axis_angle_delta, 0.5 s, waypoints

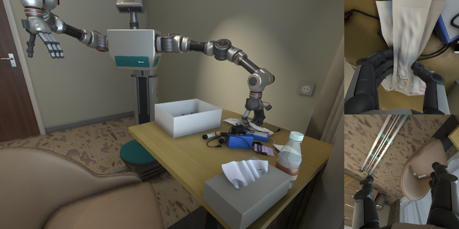R 650 -185 361, 0 0 -100, 0 100 0, 126, tips 0 -75 145, 23 74 147, 0 74 147, -23 74 147. L 405 802 21, 0 4 -100, 52 -85 -3, 32, tips 0 25 144, 23 -25 146, 0 -24 146, -23 -25 146. Camera 1322 552 382, -92 -19 -35, -21 98 2

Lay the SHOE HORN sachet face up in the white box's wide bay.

right position: 0.0 0.1 0.0; rotation: -0.26 0.11 0.96 0.1
left position: 0.0 0.1 -0.2; rotation: 0.87 0.49 0.08 0.1; gripper: 2.5; thumb: 0.0 -0.4 -0.1; index: 0.0 0.3 0.0; middle: 0.0 0.2 0.0; ring: 0.0 0.2 0.0
